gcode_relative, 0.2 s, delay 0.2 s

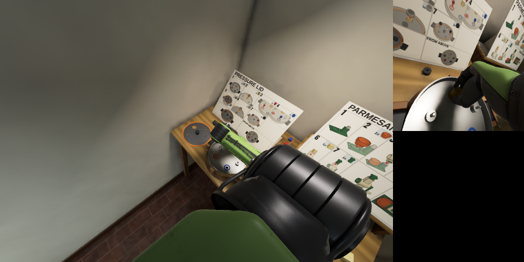R 293 -436 73, -1 -1 -100, -47 -88 2, 17, tips 14 29 124, 23 62 125, 6 61 125, -10 43 56. Base. Head -37 54. Camera 107 -43 772, 46 -35 -81, -61 -80 0

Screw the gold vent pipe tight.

G91 G1 X-0.1 Y-0.4 Z-0.8 A0.7 B0.2 C17.8 S23.8
M100 (thumb) 0.1 -2.6 0.2
M100 (index) 0.1 3.3 -0.3
M100 (middle) -0.1 2.7 0.1
